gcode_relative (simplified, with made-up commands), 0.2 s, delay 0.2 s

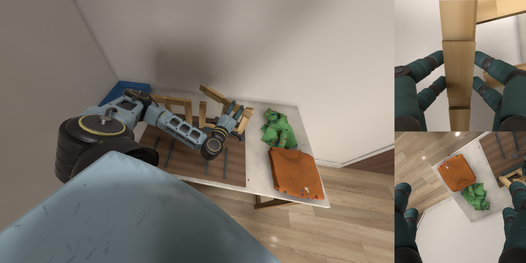R 412 -158 615, 0 0 -100, 0 100 0, 112, tips 19 -66 131, 19 66 131, -19 66 131, -19 -66 131. L 508 181 249, 98 18 -2, -6 22 -97, 27, tips 19 20 130, 19 -23 131, -19 -23 131, -19 21 130. Base. Head 41 56. Camera 107 47 661, 42 36 -83, 65 -76 0

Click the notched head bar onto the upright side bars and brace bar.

T1 G91 G1 X0.1 Y-0.5 Z-0.1
T2 G91 G1 X10.9 Y2.9 Z-4.4 A-2.7 B-0.2 C4.7 S12.0
